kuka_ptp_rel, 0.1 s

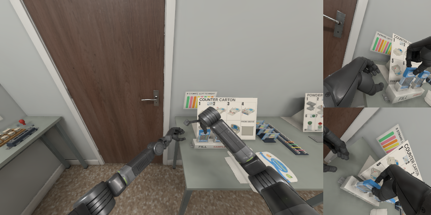R joints 38 39 -24 105 14 -99 27, 517 -366 960, -6 -32 -95, 97 -25 2, 2, tips 15 33 124, 17 55 126, 7 45 63, -10 42 56, -22 41 51. L joints 46 -6 -60 54 71 -7 25, 552 -247 903, 1 -91 -42, -96 12 -27, 30, tips 15 -24 125, 21 -69 126, 4 -69 125, -12 -70 122, -27 -72 109. Torso joints 326. Base. Camera 91 -19 1439, 83 -15 -54, -18 -98 0

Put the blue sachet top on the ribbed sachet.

R: PTP_REL {A1 -0.83, A2 0.33, A3 1.40, A4 -0.05, A5 1.60, A6 1.12, A7 -0.08}
R: GRIP(0.0)
L: GRIP(29.4)
